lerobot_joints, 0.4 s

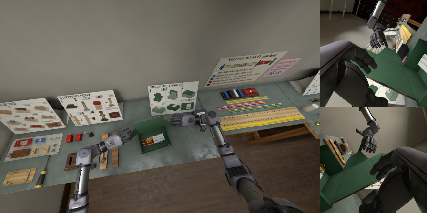R joints 4 22 92 98 -79 -110, 452 -177 1073, 42 59 -69, -22 81 55, 60, tips 15 9 124, 24 84 126, 5 84 125, -14 85 122, -36 85 109. L joints -6 23 104 96 -67 -106, 424 167 1074, 50 -52 -69, 12 83 -54, 60, tips 15 -9 125, 24 -84 126, 5 -84 125, -14 -85 122, -36 -84 109. Torso joints 707. Base. Head -12 62. Camera 223 -14 1802, 46 -10 -88, -21 -98 0
{"right_j1.pos": 3.6, "right_j2.pos": 22.4, "right_j3.pos": 92.4, "right_j4.pos": 98.2, "right_j5.pos": -78.9, "right_j6.pos": -109.8, "right_grip.pos": 62, "right_thumb_x.pos": 15.0, "right_thumb_y.pos": 9.4, "right_thumb_z.pos": 124.4, "right_index_x.pos": 23.9, "right_index_y.pos": 84.4, "right_index_z.pos": 125.5, "right_middle_x.pos": 5.0, "right_middle_y.pos": 84.3, "right_middle_z.pos": 125.4, "right_ring_x.pos": -14.2, "right_ring_y.pos": 85.1, "right_ring_z.pos": 121.7, "right_little_x.pos": -36.0, "right_little_y.pos": 84.8, "right_little_z.pos": 109.2, "left_j1.pos": -6.4, "left_j2.pos": 23.3, "left_j3.pos": 104.1, "left_j4.pos": 96.1, "left_j5.pos": -67.5, "left_j6.pos": -106.3, "left_grip.pos": 63, "left_thumb_x.pos": 14.9, "left_thumb_y.pos": -9.1, "left_thumb_z.pos": 124.6, "left_index_x.pos": 23.9, "left_index_y.pos": -84.0, "left_index_z.pos": 125.5, "left_middle_x.pos": 5.0, "left_middle_y.pos": -84.5, "left_middle_z.pos": 125.5, "left_ring_x.pos": -14.2, "left_ring_y.pos": -85.0, "left_ring_z.pos": 121.6, "left_little_x.pos": -35.9, "left_little_y.pos": -84.2, "left_little_z.pos": 109.1, "t1.pos": 707.5, "forward.pos": 0.0, "left.pos": 0.0, "turn_left.pos": 0.0, "pan.pos": -12.1, "tilt.pos": 61.9}

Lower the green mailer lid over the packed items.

{"right_j1.pos": 7.0, "right_j2.pos": 21.5, "right_j3.pos": 84.7, "right_j4.pos": 102.6, "right_j5.pos": -74.0, "right_j6.pos": -86.1, "right_grip.pos": 63, "right_thumb_x.pos": 15.0, "right_thumb_y.pos": 9.2, "right_thumb_z.pos": 124.3, "right_index_x.pos": 23.9, "right_index_y.pos": 84.6, "right_index_z.pos": 125.5, "right_middle_x.pos": 5.0, "right_middle_y.pos": 84.6, "right_middle_z.pos": 125.5, "right_ring_x.pos": -14.2, "right_ring_y.pos": 84.5, "right_ring_z.pos": 121.7, "right_little_x.pos": -35.8, "right_little_y.pos": 84.7, "right_little_z.pos": 109.2, "left_j1.pos": -3.6, "left_j2.pos": 22.7, "left_j3.pos": 97.5, "left_j4.pos": 101.6, "left_j5.pos": -62.0, "left_j6.pos": -82.7, "left_grip.pos": 62, "left_thumb_x.pos": 14.9, "left_thumb_y.pos": -9.0, "left_thumb_z.pos": 124.7, "left_index_x.pos": 23.8, "left_index_y.pos": -84.2, "left_index_z.pos": 125.6, "left_middle_x.pos": 5.0, "left_middle_y.pos": -84.8, "left_middle_z.pos": 125.5, "left_ring_x.pos": -14.4, "left_ring_y.pos": -84.2, "left_ring_z.pos": 121.6, "left_little_x.pos": -35.9, "left_little_y.pos": -83.9, "left_little_z.pos": 109.1, "t1.pos": 707.5, "forward.pos": -0.2, "left.pos": -0.1, "turn_left.pos": 0.0, "pan.pos": -12.2, "tilt.pos": 61.9}
